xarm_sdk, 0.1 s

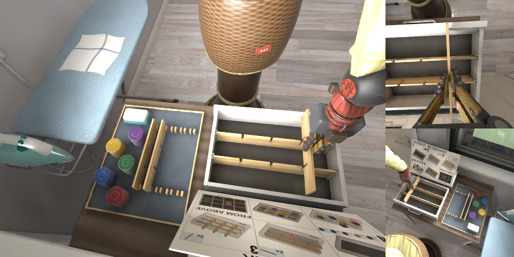R 591 -9 128, 0 0 -100, 39 92 0, 5. Camera 773 -332 728, -49 1 -87, 22 97 -11
arm.set_servo_cartesian([591.5, -8.9, 127.7, -179.8, -0.1, 157.0])
arm.set_gripper_position(32)

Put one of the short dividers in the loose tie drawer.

arm.set_servo_cartesian([590.7, -9.2, 112.9, -179.9, 0.0, 157.0])
arm.set_gripper_position(0)
